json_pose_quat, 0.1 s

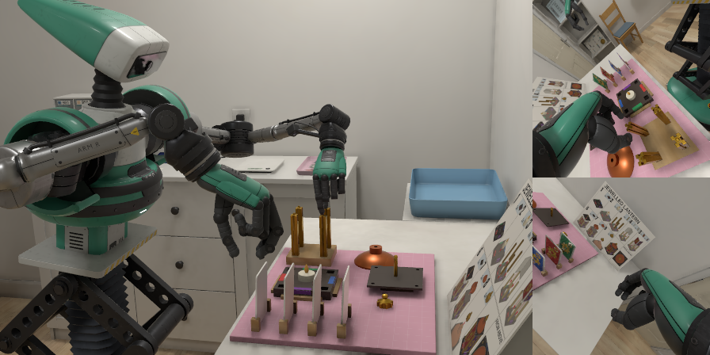R 441 -345 264, 0 0 -100, 97 26 0, 24, tips 15 27 124, 23 66 125, 6 66 125, -10 40 66, -22 39 60. L 456 239 157, 0 0 -100, 0 100 0, 18, tips 15 -23 125, 15 -70 125, 6 -43 74, -10 -40 66, -21 -39 60. Base. Camera 700 -1192 585, -25 94 -24, 97 25 -4
{"right": {"position": [0.441, -0.345, 0.264], "rotation": [0.003, -0.609, -0.793, 0.000], "gripper": 0.024, "thumb": [0.015, 0.027, 0.124], "index": [0.023, 0.066, 0.125], "middle": [0.006, 0.066, 0.125], "ring": [-0.010, 0.040, 0.066], "little": [-0.022, 0.039, 0.060]}, "left": {"position": [0.456, 0.239, 0.157], "rotation": [0.001, 0.001, -1.000, 0.002], "gripper": 0.018, "thumb": [0.015, -0.023, 0.125], "index": [0.015, -0.070, 0.125], "middle": [0.006, -0.043, 0.074], "ring": [-0.010, -0.040, 0.066], "little": [-0.021, -0.039, 0.060]}, "base": [0.000, 0.000, 0.000]}

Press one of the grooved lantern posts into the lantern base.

{"right": {"index": [0.024, 0.067, 0.125], "ring": [-0.010, 0.040, 0.067], "little": [-0.021, 0.039, 0.060]}, "left": {"position": [0.456, 0.237, 0.147], "rotation": [0.003, -0.001, -1.000, -0.001], "gripper": 0.013, "thumb": [0.015, -0.029, 0.125], "index": [0.015, -0.067, 0.126]}}
